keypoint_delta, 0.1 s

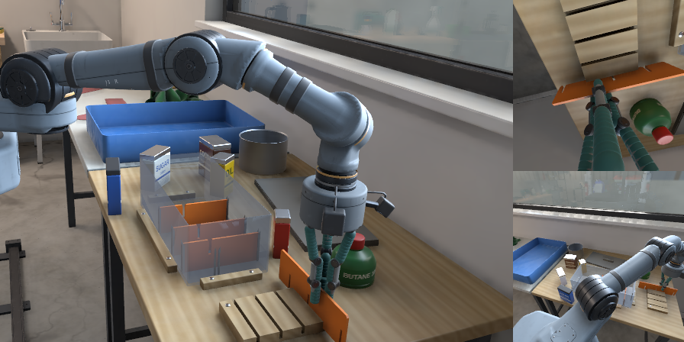R 136 499 793, -1 100 0, -80 -1 59, 9. Base. Camera 554, 2 34 94, 100 -5 0

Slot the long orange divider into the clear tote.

R501487500494501505508501495 B500500500
